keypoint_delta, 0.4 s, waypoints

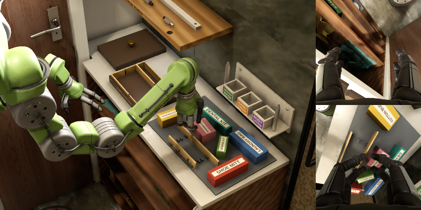R 98 1254 1275, 14 98 13, 41 -18 89, 12, tips 18 -14 147, 18 14 147, -18 14 147, -18 -14 146. L -306 1382 1498, 32 93 19, -93 27 24, 126, tips 18 74 147, 18 -74 147, -18 -74 147, -18 74 147. Base. Camera 2152, -1 68 74, 100 1 0

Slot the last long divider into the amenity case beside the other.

R548506464462499480479509457i500500499m500500500r500500500 L500500500500500500500500500 B500500500
